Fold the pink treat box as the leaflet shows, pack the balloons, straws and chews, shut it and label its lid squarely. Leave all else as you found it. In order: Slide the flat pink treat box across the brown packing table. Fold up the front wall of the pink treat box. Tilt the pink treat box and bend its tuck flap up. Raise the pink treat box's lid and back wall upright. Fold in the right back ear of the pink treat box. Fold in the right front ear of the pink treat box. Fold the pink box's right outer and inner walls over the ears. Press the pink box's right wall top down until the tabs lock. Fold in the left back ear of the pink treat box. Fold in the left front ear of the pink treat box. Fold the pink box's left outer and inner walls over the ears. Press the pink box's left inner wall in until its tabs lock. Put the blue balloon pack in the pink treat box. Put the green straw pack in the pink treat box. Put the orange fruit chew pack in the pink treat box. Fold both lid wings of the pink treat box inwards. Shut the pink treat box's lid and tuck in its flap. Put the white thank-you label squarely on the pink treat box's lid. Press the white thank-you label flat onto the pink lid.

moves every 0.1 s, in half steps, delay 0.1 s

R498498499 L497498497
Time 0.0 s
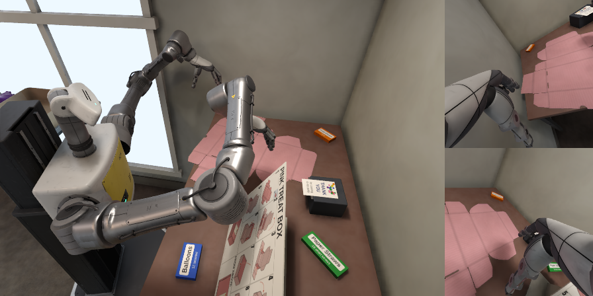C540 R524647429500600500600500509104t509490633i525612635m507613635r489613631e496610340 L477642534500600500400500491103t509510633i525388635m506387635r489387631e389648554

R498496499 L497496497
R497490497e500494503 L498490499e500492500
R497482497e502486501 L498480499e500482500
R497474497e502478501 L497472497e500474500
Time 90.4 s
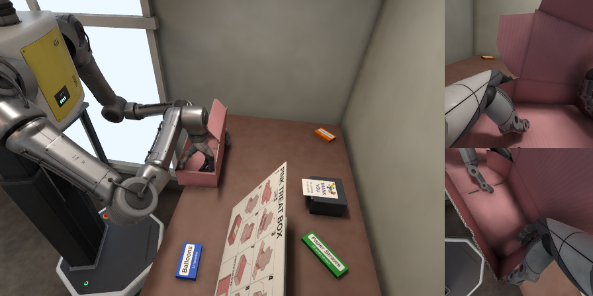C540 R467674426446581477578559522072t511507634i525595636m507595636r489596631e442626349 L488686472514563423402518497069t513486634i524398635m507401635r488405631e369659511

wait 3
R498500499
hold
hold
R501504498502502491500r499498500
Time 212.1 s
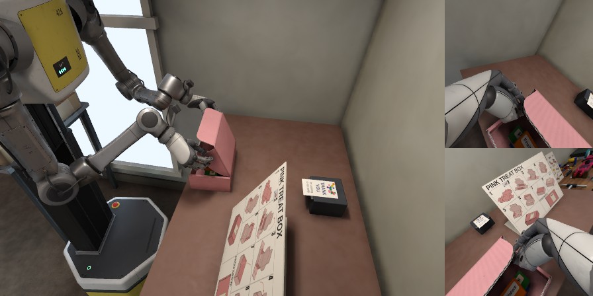C540 R483652417565564542535524409006t517541634i525564636m507561636r488555632e369644380 L490652469551564443443476422006t517459634i525436636m507438636r489447630e384640530

R480520512502494486500t499511496 L477520493494506485500t500488496m499508496
R482522511502496486500t499511496 L478522495496504486500t500488496m499509496
R484524510500496487500t499512496 L481522494496504486500t500488496
R484526507500496487500t499512496m500493497 L483524496496504486500t500488496
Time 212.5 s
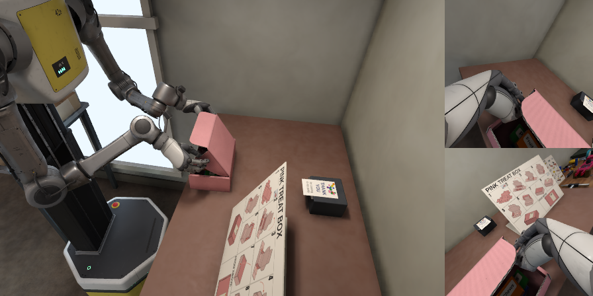C540 R479655417571557541537520409006t517540634i525564636m506561636r488555632e361644378 L486655469557558442441481422005t517459634i526436636m507438636r489447630e375641530

R485526506499494486500t499512496e473496477 L484526497495506488500t500488496
R485526503499494486500t499512496e475496477 L484526500496506489500t500488496
R486526501499494486500t499512496e478496479 L486526501498506487500t500488496
R486528501498494487500t499512496i498488496e481496479 L487528502500506487500t500487496
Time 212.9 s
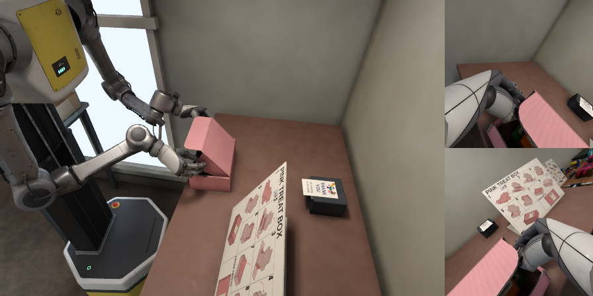C540 R476660417576551541540514409006t517540634i525563636m507561636r488555632e355644375 L484660470562551440438486423005t517459634i526437636m507439636r489447630e367641531

R489526501495492488500t499512496e485496477 L489526501502508486500t500487496
R493516502t499512496 L490518499t500487496
Rt499512496 L494508498t500487496
R499502504t499512496i498490496 Lt500487496
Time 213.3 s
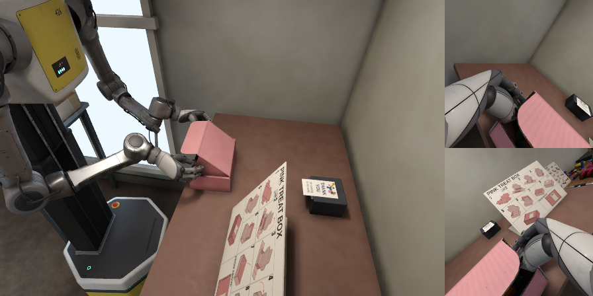C540 R475663417578547542543509410005t517540634i525562636m507560636r488555632e353643372 L482663471564548440435491424005t517460634i525437636m507439636r489447630e363641531

Rt499512496 Lt500487496
Rt499511497m499494497 Lt500488496m500506497r500499501
R499500504502492501500t499510497i498491497m499495497 L497500495499490502500t500489497i498509497
R499500502502486501500t499509497i498492497 L495500493499478502500t500490497e490512453
R500500500500484500500t499509498 L495500490500472500500t500492497m499507497e489514438
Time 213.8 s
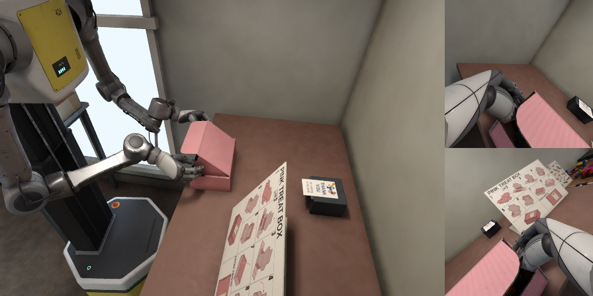C540 R475663417576547544546509412006t517539634i525562635m506560635r488555632e353643370 L482663471568548445442490419003t517458634i525438635m507439636r489446631e362642526

R500500500500486500500t499506498i499494498m500496499 L495500490500472500500t499493498i499508498r500501500e492510438
Rt500503499i500498500m500499500 L497500495500482500500t499494498e495506459
R498500506502494501500t500501500i501500500m500500499 L498500499t499494498i499506498m500504498
Rt500500499m500500499r500501500 L500500503t499493498m500503499
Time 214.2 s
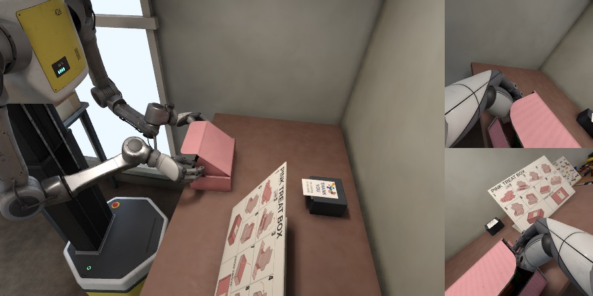C540 R475663417574547548550509414009t516538635i525565636m506561636r488555632e354642367 L482664470575547454452490413001t517458634i525440635m507442635r489446631e360643519

Ri500500499m500501500r500502500 Lt499493498
Rt500499499r500502500 Lt499494498
R497498500t500497500i499502499m500503500r500504500 Lt499494498i499504499
Rt499493501i499505500m500509500r500508500 Lt499494498
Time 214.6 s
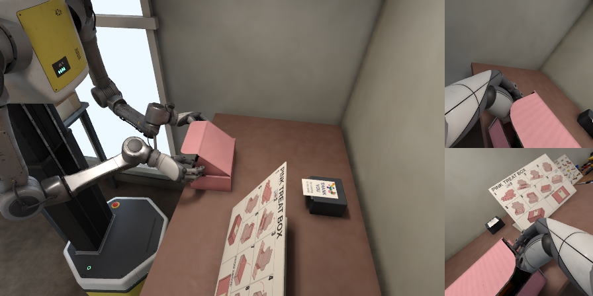C540 R475663417573547549551510415012t516537634i525567635m506563636r488558632e354642366 L482664471575548454452490413001t517458634i525440635m507442635r489446631e360643519

R494496498i499506500m500510500r500511500 Lt499494498
R479486488t499496500i499505500m500508500r500511500 Lt499494498
R464476472m500502500 Lt499494498m500502499
R459470449i500499500m500499500e461482454 Lt499493498r500501499
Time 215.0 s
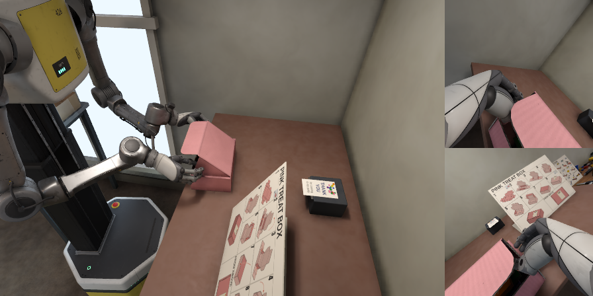C540 R471661414573548550552510415026t515531634i524573635m506573635r488570632e350641364 L482664471575548454452490413001t517459634i524441635m507442635r489446631e360643519

R465472436m500498500e464478443 Lt499493498
R480482452i501498500 Lt498493498
Lt498493498
Lt498494498
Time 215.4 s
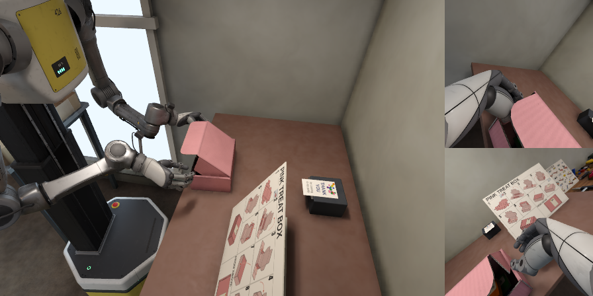C540 R467657405573548550552510415024t515531634i525571635m506571635r488571632e345638356 L482663470575548454453491412001t517459634i524441635m507442635r488446631e361643519

Lt498494498
Lt498493498
Lt498493498
R510476501496492499500 Lt498493498
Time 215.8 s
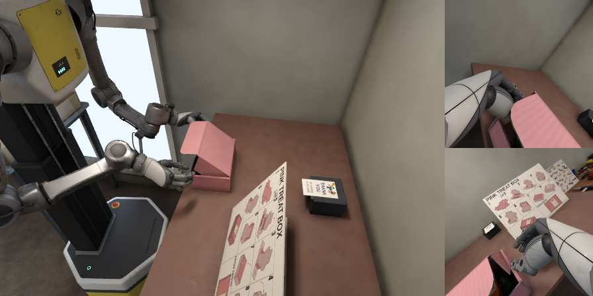C540 R467657405573547550552510415024t515531634i525571635m506571635r488571632e345638356 L482664471575548454453490412001t517459634i524441635m507442635r488446631e361643518

R533438504486480498500e560492451 Lt498493498
R552406507480470499500e596482427 Lt498493498
R559396508479466498500e614472418 Lt498493498
R558394509479464498500e619460418 Lt498494498
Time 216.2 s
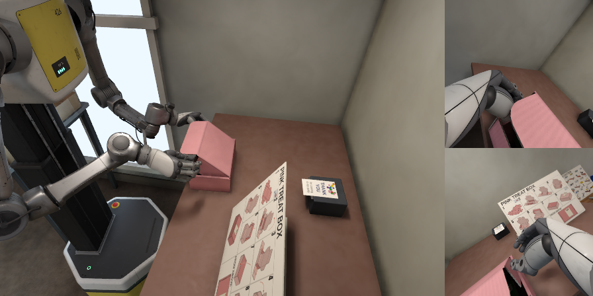C540 R476642407564553556566500425024t515531634i525571635m506571635r488571632e361635344 L482664470575548454453490412001t517459634i524441635m507442635r488446631e361643518

R558394509479464498500e625446420 Lt498494498
R558394509477464499500e628432423 Lt497494498
R559396508476464498500e627418427 Lt498493498
R561402505477466496500e621406432 Lt497493498
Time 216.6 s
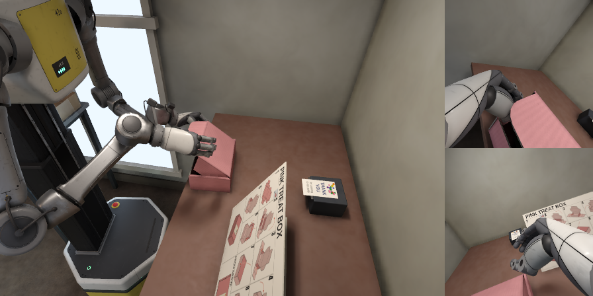C540 R488621409549562562583488446024t515531634i525571635m506571635r488571632e388622328 L482664470575548454453491412001t517459634i524441635m507442635r488446631e360643518

R568406500479466498500 Lt497493498
R572422498479466498500 Lt497493498
R574446497479464498500 Lt497493498r500502499
R561482505477466496500 Lt497493498
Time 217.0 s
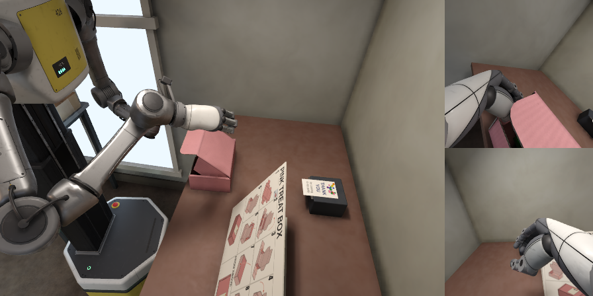C540 R502606409535571562593480470024t515531634i525571635m506571635r488571632e408600318 L482664470575548454453490412001t517459634i524441635m507442635r488446631e360643519

R537518521478466495500 Lt497493498
R512550542479466498500e535476506 Lt497493498
R496570557479466498500e533490517 Lt497493498
R484582565479466498500 Lt497493498
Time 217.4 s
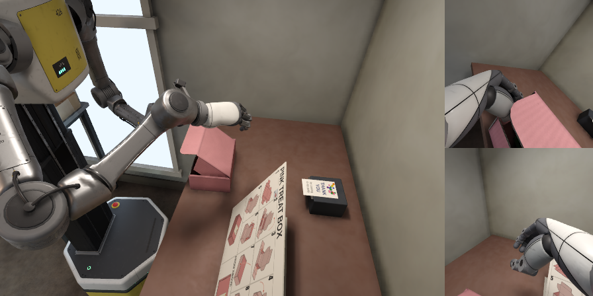C540 R506614416522579556597475498024t515531634i525571635m506571635r488571632e417593318 L482664470575548454453491412001t517458634i524441635m507442635r488447631e360643519

R477588570479466498500 Lt497493498
R475590573477466499500 Lt497493498r500501500
R474590575477466499500 Lt497493498
R474590575479464498500 Lt497493498
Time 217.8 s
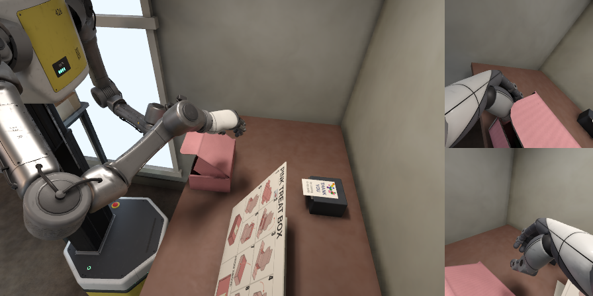C540 R501633430511588547594475525024t515531634i525571635m506571635r488571632e423596326 L482664470575548454453491412001t517458634i524441635m507442635r488447631e360643518

R473590572480464499500e545504549 Lt497493498
R474578559483472499500e538504542 Lt497493498m500502500r501502499
R473558538487484500500 Lt497493497
R476536519494492500500 Lt497493497
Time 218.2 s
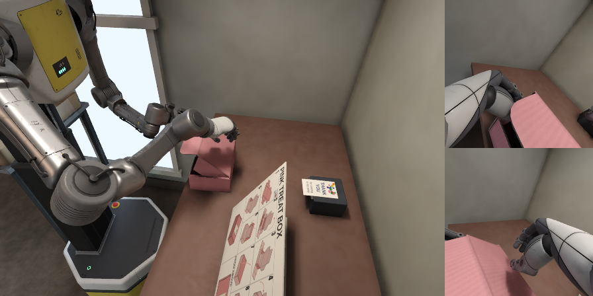C540 R496650441503593537586478546024t515531634i525571635m506571635r488571632e429598334 L482664471575548454453490412001t517459634i524441635m507442636r489447631e360644518

R484518507 Lt497492497r500501499
R490506502 Lt497492498i500503499
R496502502 Lt498495498i500501499m499501499
Lt498495498
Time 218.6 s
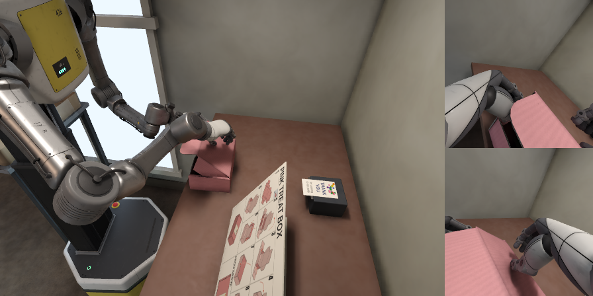C540 R494652442503593537586479547024t515531634i525571635m506571635r488571632e428599335 L482664470575548454453490412001t517459634i525441635m507442636r489447630e360644519

Lt498495498r499500500
Lt498495499
Lt499497499i500501500m500501500r501500500
R497498500 Lt500500499i500500501m501500500r501500500
Lt500501500i500499500m500499500
Lr500499500
Lt500501500i500499499m500498500r500498500
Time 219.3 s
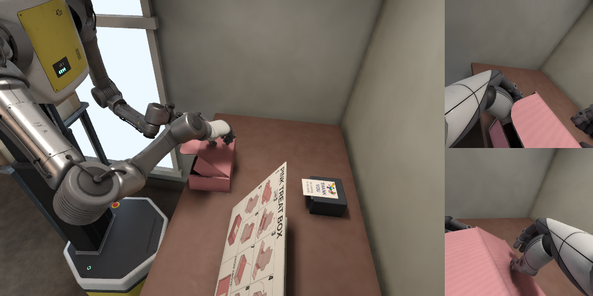C540 R494653442502593537586479547024t515531634i525571635m506571635r488571632e428599335 L482664471575548454453490413004t517460634i525440635m506441635r489446630e360644519

Lt500501500i500498500m500498500r500498500
Lt499505500i500495500m500495500r500494500
Lt499508500i500491500m500490500r500488500
Lt499507500r500491500
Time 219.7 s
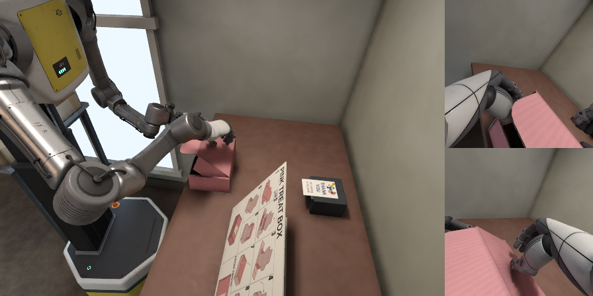C540 R494652442502593537586479547024t515531634i525571635m506571635r488571632e428599335 L482664470575548454452490413014t516465634i525434635m506435635r489439630e360644519

Rt500499501 Li500495501r500490501
hold
Rt500498501 Lt500501500
hold
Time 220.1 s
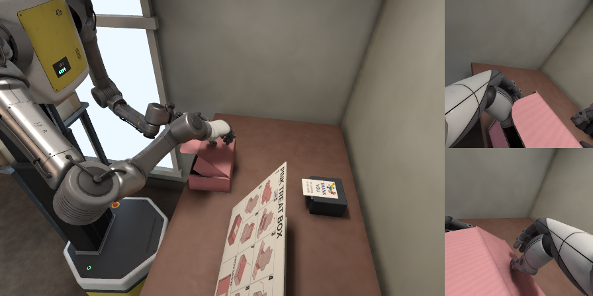C540 R494652442502593537586479547023t515532635i525571635m506571635r488571632e428599335 L482664470575548454452490413023t515469634i525429636m507430635r489429631e360644519

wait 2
Rt500497500
hold
L496498502
hold
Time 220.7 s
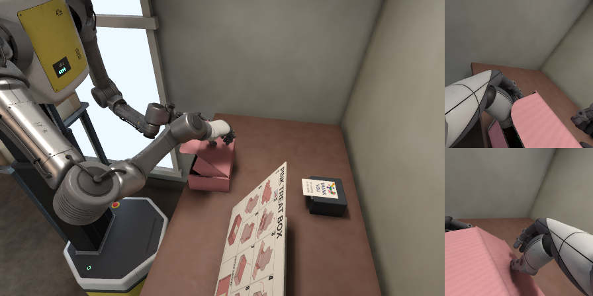C540 R494652442502593537586479547024t515530634i525571635m506571635r488571632e428599335 L482664471575548454452490413023t515469634i525429636m507430635r489429631e360644519

hold
hold
L478486513
L460474529
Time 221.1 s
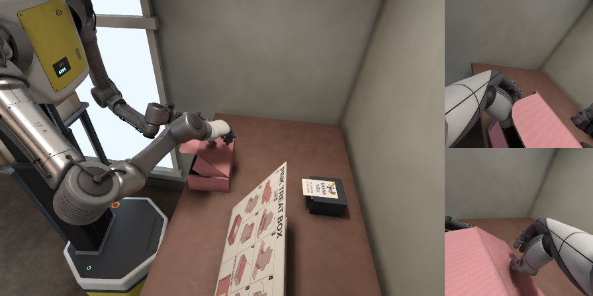C540 R494652442502593537586479547025t515530634i525571635m506571635r488571632e428599335 L482663471575548454452490413023t515469634i525429636m507430635r489429631e359643519

Rt500499500 L460472550504502501500
L473484563509506502500e480484564
L483510564516514503500
L485532558525522505500
